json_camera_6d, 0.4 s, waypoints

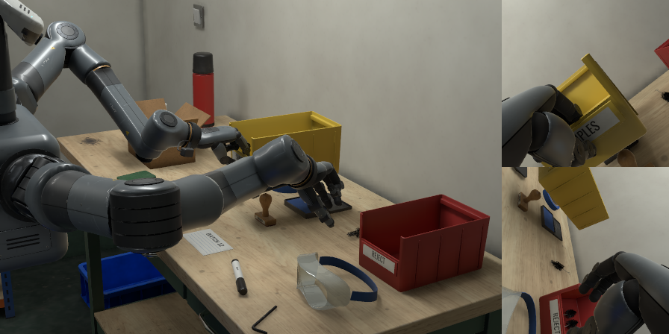R 156 85 1425, 50 77 39, 19 -54 82, 46, tips 17 16 124, 26 78 124, 6 78 124, -13 41 66. L -23 -7 1740, 47 72 51, -76 62 -17, 0, tips 16 -40 123, 24 -55 124, 6 -55 124, -14 -43 56. Camera 729, 1 -94 -33
{"right": {"position": [0.156, 0.085, 1.425], "rotation": [-0.842, 0.336, 0.421, 0.192, -0.544, 0.817], "gripper": 0.046, "thumb": [0.017, 0.016, 0.124], "index": [0.026, 0.078, 0.124], "middle": [0.006, 0.078, 0.124], "ring": [-0.013, 0.041, 0.066]}, "left": {"position": [-0.023, -0.007, 1.740], "rotation": [0.442, 0.304, -0.844, -0.762, 0.624, -0.174], "gripper": 0.000, "thumb": [0.016, -0.040, 0.123], "index": [0.024, -0.055, 0.124], "middle": [0.006, -0.055, 0.124], "ring": [-0.014, -0.043, 0.056]}}

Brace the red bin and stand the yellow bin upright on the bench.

{"right": {"position": [0.159, 0.062, 1.514], "rotation": [-0.860, 0.406, 0.310, 0.081, -0.491, 0.867], "gripper": 0.046, "thumb": [0.017, 0.015, 0.124], "index": [0.026, 0.078, 0.124], "middle": [0.006, 0.078, 0.124], "ring": [-0.013, 0.040, 0.066]}, "left": {"position": [-0.037, -0.047, 1.871], "rotation": [0.525, 0.291, -0.800, -0.717, 0.657, -0.232], "gripper": 0.000, "thumb": [0.022, -0.069, 0.108], "index": [0.023, -0.043, 0.118], "middle": [0.006, -0.040, 0.115], "ring": [-0.013, -0.043, 0.056]}}
